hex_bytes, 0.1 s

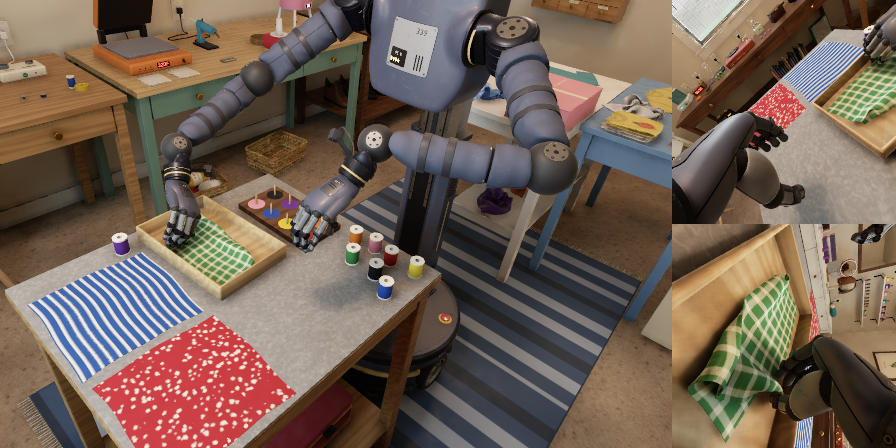R -330 722 885, -36 82 -45, 73 -5 -68, 16, tips 15 30 125, 21 62 126, 4 61 126, -12 63 122, -27 65 109. L -2 592 767, -9 100 -2, 79 9 61, 63, tips 15 -8 124, 21 -85 126, 4 -85 125, -13 -85 122, -28 -88 109. Base. Camera 1525, 4 59 81, 100 -7 0

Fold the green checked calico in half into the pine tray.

80580B808800800800EE180181C8008007ED8018007E88018007ED8008007EC800800800800800800800594800800800800800800800800800800800800800800800800800800
